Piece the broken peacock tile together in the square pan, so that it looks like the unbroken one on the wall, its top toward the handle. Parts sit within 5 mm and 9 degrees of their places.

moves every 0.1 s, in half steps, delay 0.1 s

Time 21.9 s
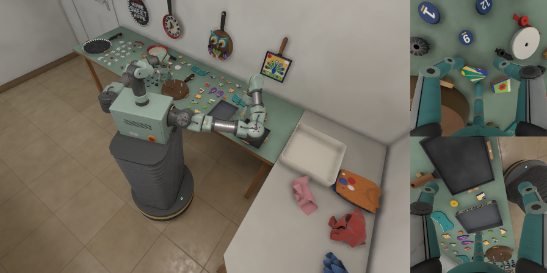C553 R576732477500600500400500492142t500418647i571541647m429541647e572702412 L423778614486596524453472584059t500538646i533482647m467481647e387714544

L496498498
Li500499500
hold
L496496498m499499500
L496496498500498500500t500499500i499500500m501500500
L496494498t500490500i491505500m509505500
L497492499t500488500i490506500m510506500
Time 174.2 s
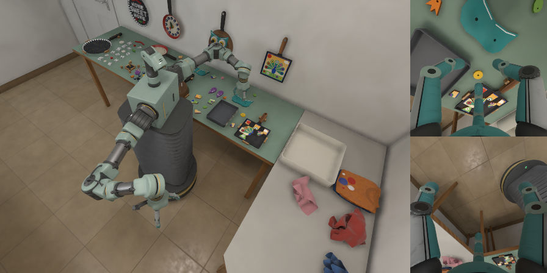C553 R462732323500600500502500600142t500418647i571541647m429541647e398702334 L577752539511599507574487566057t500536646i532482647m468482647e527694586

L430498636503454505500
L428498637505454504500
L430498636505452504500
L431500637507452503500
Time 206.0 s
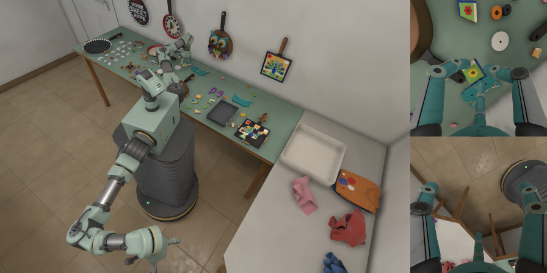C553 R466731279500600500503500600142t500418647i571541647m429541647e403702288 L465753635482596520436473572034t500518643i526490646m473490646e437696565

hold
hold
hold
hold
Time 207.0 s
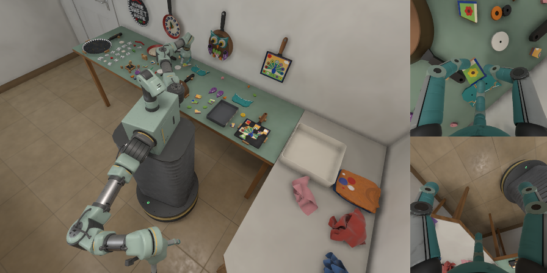C553 R466732278500600500503500600142t500418647i571541647m429541647e403702288 L465752634482596520436473572034t500518643i526490646m473490646e437695565

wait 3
L508498486498504501500
L520498471497510499500
L534498452494520501500
L545496435491530501500
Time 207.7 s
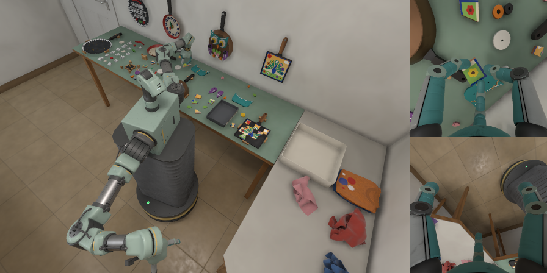C553 R466732278500600500503500600142t500418647i571541647m429541647e403702288 L468752631482596520439473574034t500518643i526490646m473490646e435695564

L559496415488540503500
L573498400487546501500e487488494
L583498387485550502500e496494498
L588498379487550501500
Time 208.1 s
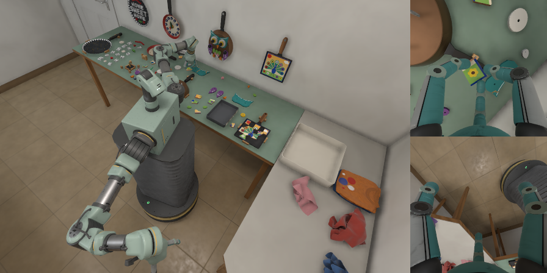C553 R466732278500600500503500600142t500418647i571541647m429541647e403702288 L479752616485597517460478589034t500518643i526490646m473490646e432692563

L590498375487550501500
L590498375487550501500
L590498375486550499500e539504514
L590498375486550499500e547506516
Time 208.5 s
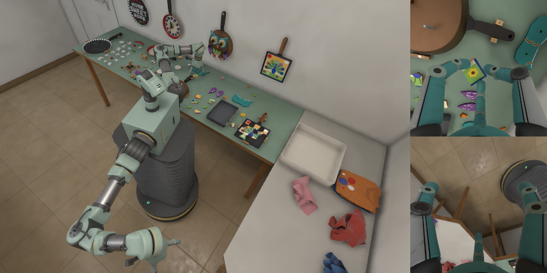C553 R466732278500600500503500600142t500418647i571541647m429541647e403702288 L494752596489598514486484598034t500518643i526490646m473490646e435691564

L590498375487550498500e555512518
L590498375489550497500e570510519
L590498375489550497500e581514519
L591498377491550496500e592516517
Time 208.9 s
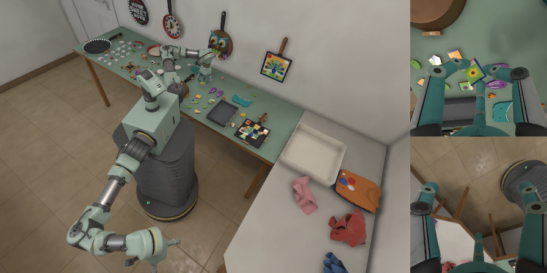C553 R466732278500600500503500600142t500418647i571541647m429541647e403702288 L511752573493599510517491598034t500518643i526490646m473490646e445693567

L590498375491552496500
L590498375491552496500
L589498376491552496500
L589498376492550495500
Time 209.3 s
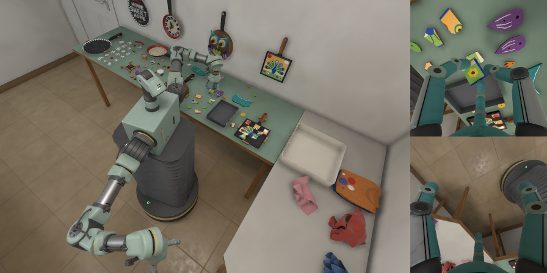C553 R466732278500600500503500600142t500418647i571541647m429541647e403702288 L530752547498600506551496586034t500518643i526490646m473490646e469695569

L589498376491550494500
L590498375493550492500
L590498375493552492500
L590498375496552493500
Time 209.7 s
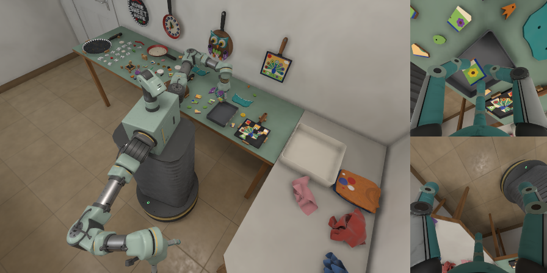C553 R466732278500600500503500600142t500418647i571541647m429541647e403702288 L547752525502600501576497565034t500518643i526490646m473490646e493699565

L589498376496552493500
L589496376495550491500e630522433
L589496376495550491500e623516425
L589496376497550490500e617510415
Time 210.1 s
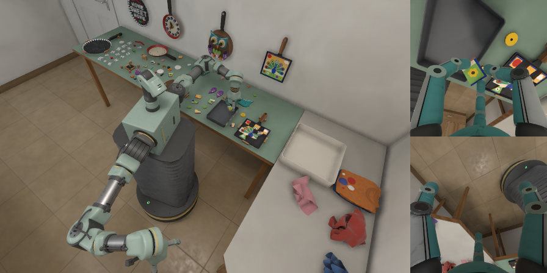C553 R466732277500600500503500600142t500418647i571541647m429541647e403702288 L564752502506600497592495538034t500518643i526490646m473490646e517703554

L589498376498552489500
L590496375498552489500
L590498375497550488500
L589498376497550488500
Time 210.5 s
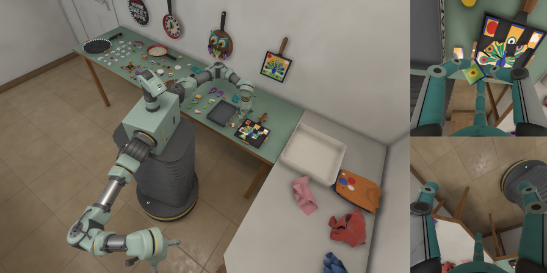C553 R466732277500600500503500600142t500418647i571541647m429541647e403702288 L581752479510599494599491506034t500518643i526490646m473490646e536705537

L587502377499550487500
L586510380500550488500
L575534396501550486500
L560560417501548486500
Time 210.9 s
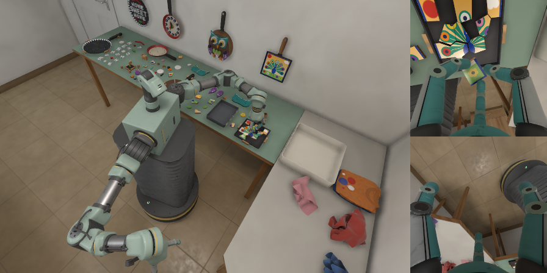C553 R466732277500600500503500600142t500418647i571541647m429541647e403703288 L597754456514598489596484475034t500518643i526490646m473490646e549705517

L539578448501546486500
L521580473502540487500
L508566493501530490500
L500550500500518493500
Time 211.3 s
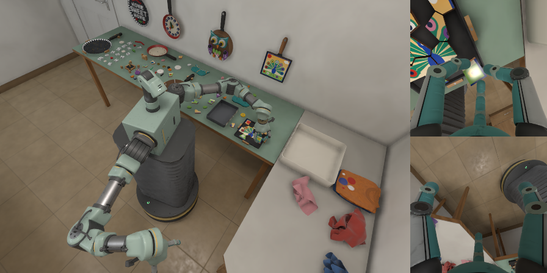C553 R466732277500600500503500600142t500418647i571541647m429541647e403703288 L604767446518597486583477450034t500518643i526490646m473490646e551713511

L499526503500510496500
hold
hold
L498498504
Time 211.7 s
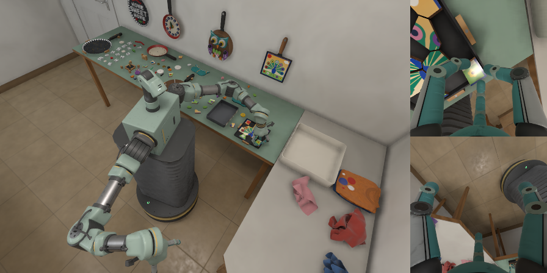C553 R466732277500600500503500600142t500418647i571541647m429541647e403703288 L605772446520597485579475444034t500518643i526490646m473490646e550715511

hold
hold
hold
hold
L498498504
hold
hold
hold
L499496503
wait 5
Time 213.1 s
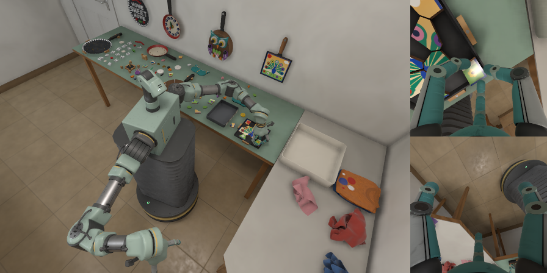C553 R466732277500600500503500600142t500418647i571541647m429541647e403703288 L605772446520597485579475445034t500518643i526490646m473490646e550715511

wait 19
L497502502
L497506502499498503500
L497508502
L498508501
L498508501
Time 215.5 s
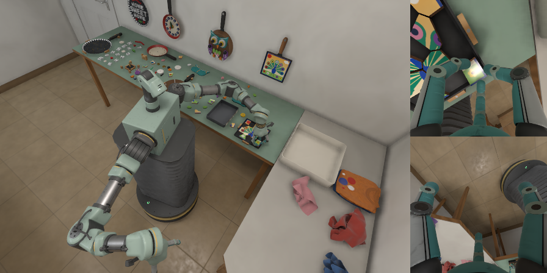C553 R466732277500600500503500600142t500418647i571541647m429541647e403703288 L604773446519597485580476445034t500518643i526490646m473490646e550715511

L499508503
L499506503
L499506503
hold
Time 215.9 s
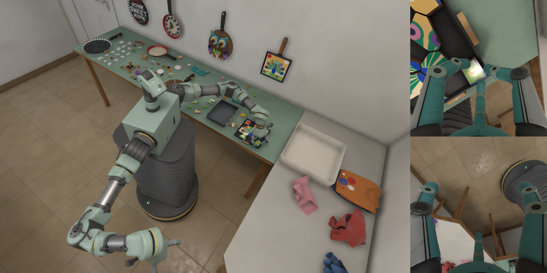C553 R466732277500600500503500600142t500418647i571541647m429541647e403703288 L604775446519597485580476445034t500518643i526490646m473490646e550716511

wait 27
L500498500t500501500i486504495m514504495
Lt500506501i492501497m508501497
L502496499t500512503i500496500m500496500
Lt500514503i504494500m496494500
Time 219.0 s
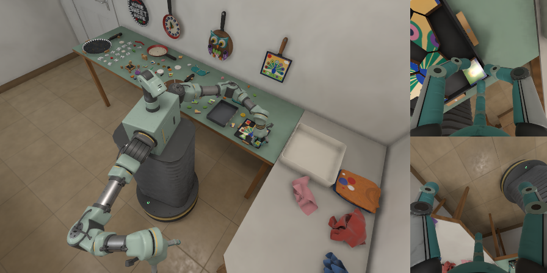C553 R466732277500600500503500600142t500418647i571541647m429541647e403703288 L604776446519597485580476445036t500522644i527491646m473491646e550717511

Li504493501m496493501
L499496503i503494501m497495501
L499488503i501497500
L498480504i500499500m500498500
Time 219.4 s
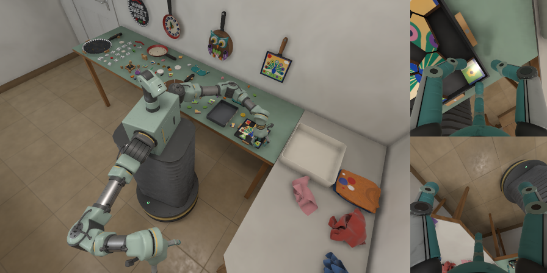C553 R466732277500600500503500600142t500418647i571541647m429541647e403703288 L605775446519597485580476445051t500534646i530484647m471484646e550717510

L494462506500496500500
L488450514501488502500t500496500i496502500m504502500
L469446533502472503500i496503500m504503500
L450452553503454505500t500496500i496503500m504503500
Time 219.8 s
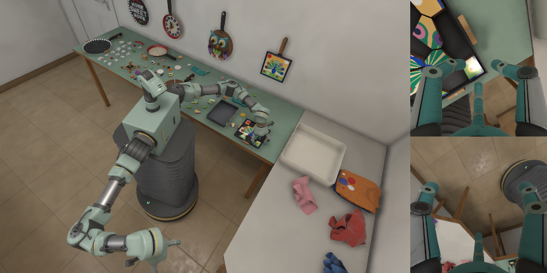C553 R466732277500600500503500600142t500418647i571541647m429541647e403703288 L604770447519597486582477447051t500533646i529483647m471483647e550714511

L434468573502434508500t500496500i496503500m504503500
L428482581503420510500t500498500i497501499m503501499
L424494583504414507500t500495499i493504498m507504498
L422498584507410503500t500499500i498501500m502501500
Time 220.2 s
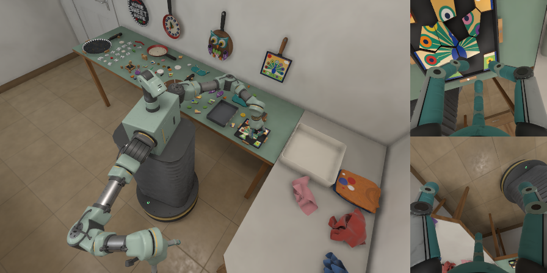C553 R466732277500600500503500600142t500418647i571541647m429541647e403703288 L592763460518598496597481486039t500528646i524486646m476486646e544710524

L422498584507410500500t500495498i494503498m506504498
L422498584506410499500t500499500i500500501m500500501
L424500583505410497500t500501501i502499501m498499501
L425504581506410494500
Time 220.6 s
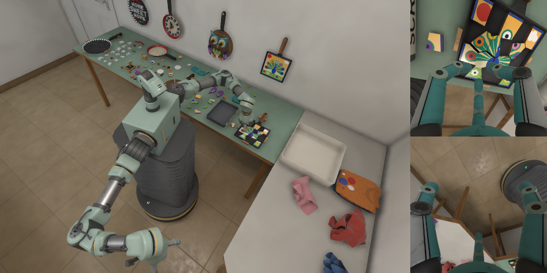C553 R466732277500600500503500600142t500418647i571541647m429541647e403703288 L580763473517598508592481533030t500524645i519489645m481489645e539710532

L432510574506418491500
L442518563508428490500
L460526543506448491500
L477530523503464493500
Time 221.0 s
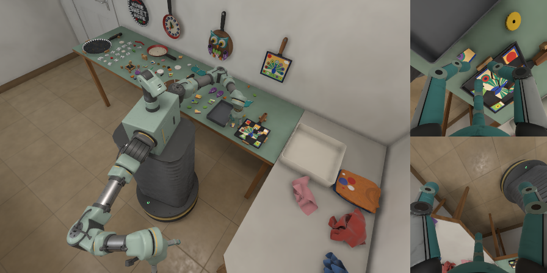C553 R466732277500600500503500600142t500418647i571541647m429541647e403703288 L568765487515597520563475574036t500526647i522487646m478487646e532710540

L490522511501482497500
L496510505
hold
hold
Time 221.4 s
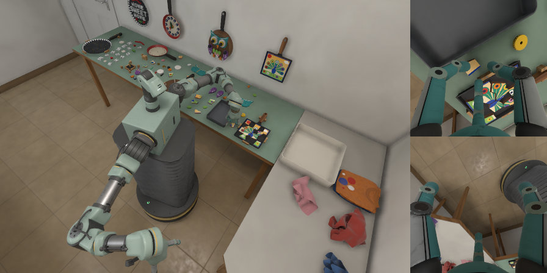C553 R466732277500600500503500600142t500418647i571541647m429541647e403702288 L565770490514596524549472583036t500526647i522487646m478487646e531713542

L498508501500502500500
L498518501500504500500
L498528501
L501530502500504500500
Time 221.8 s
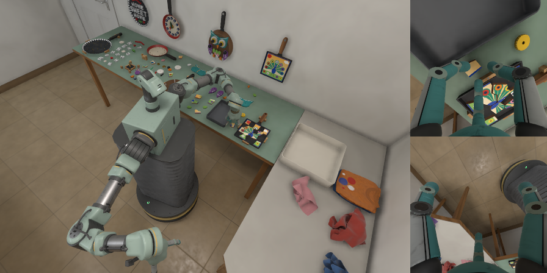C553 R466732277500600500503500600142t500418647i571541647m429541647e403702288 L565772490514596524550472582036t500526647i522487646m478487646e531713542

L499528503
L498524501t500496500i497501500m503502500
L498518501t500488500i490506500m510506500
L498510501t500488500m510506500
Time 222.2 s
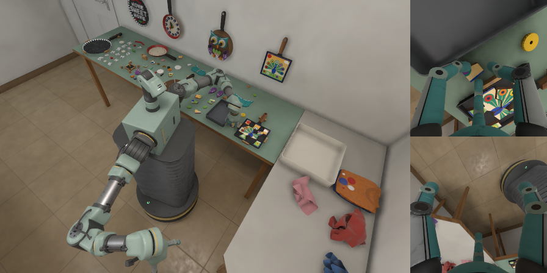C553 R466732277500600500503500600142t500418647i571541647m429541647e403703288 L565777490514596524551472581032t500524647i520488646m479488647e530716541

Lt500498499i497502499m503502499
Lt500499498i493502496m507502496
Lt500497496i488504493m512504493
Lt500493496i486505493m514505493
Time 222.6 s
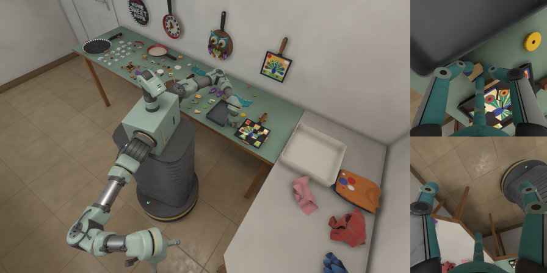C553 R466732277500600500503500600142t500418647i571541647m429541647e403703288 L565778490515596524551472581022t500517645i519492646m481492647e530716541

Lt500495497
Lt500498499
hold
L499496503
L499488503
